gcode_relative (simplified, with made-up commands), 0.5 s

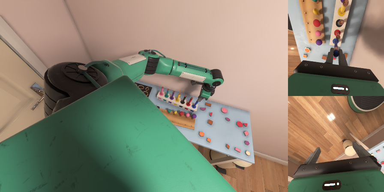R 409 -560 254, 0 0 -100, 0 100 0, 110. L 661 171 151, -1 1 -100, 89 46 0, 16. Base. Head 52 57. Camera 99 53 863, 33 43 -84, 79 -62 0

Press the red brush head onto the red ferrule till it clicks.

T2 G91 G1 X0.0 Y0.0 Z0.0 A0.0 B0.2 C0.0 S29.3
